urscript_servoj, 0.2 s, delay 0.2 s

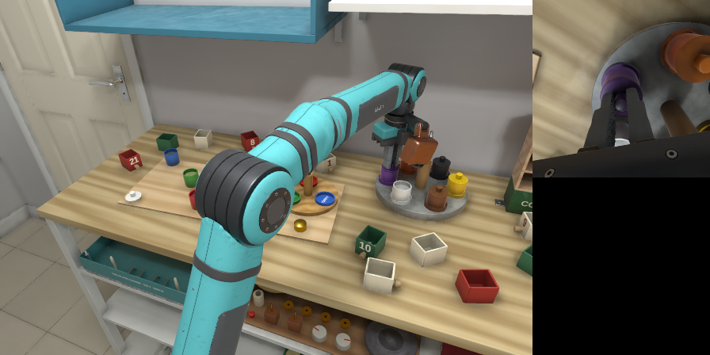R joints 36 22 73 0 85 119, 721 -484 84, 0 1 -100, 42 -91 0, 13. Camera -154 -244 641, 82 10 -57, 8 -100 -6
servoj([0.6341, 0.3850, 1.2706, 0.0044, 1.4847, 2.0686])
rq_move(225)

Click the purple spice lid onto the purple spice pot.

servoj([0.6337, 0.3907, 1.2871, 0.0040, 1.4644, 2.0689])
rq_move(255)
